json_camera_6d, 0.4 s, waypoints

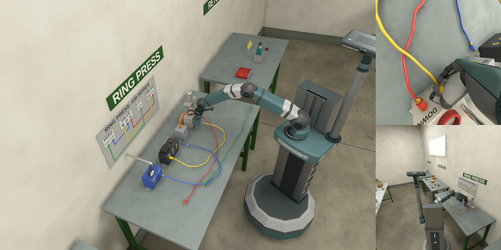R 66 -27 2069, -5 4 100, -29 96 -5, 3, tips 19 33 107, 19 58 108, 6 45 63. Base. Camera 1473, -7 -72 -70
{"arm": {"position": [0.066, -0.027, 2.069], "rotation": [0.956, 0.292, 0.036, -0.290, 0.956, -0.050], "gripper": 0.003, "thumb": [0.019, 0.033, 0.107], "index": [0.019, 0.058, 0.108], "middle": [0.006, 0.045, 0.063]}, "base": [0.000, 0.000, 0.000]}

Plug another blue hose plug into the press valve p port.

{"arm": {"position": [0.085, -0.031, 2.028], "rotation": [0.960, 0.279, 0.035, -0.277, 0.959, -0.054], "gripper": 0.016, "thumb": [0.018, 0.026, 0.106], "index": [0.017, 0.069, 0.107], "middle": [0.006, 0.044, 0.072]}, "base": [0.000, 0.000, 0.000]}
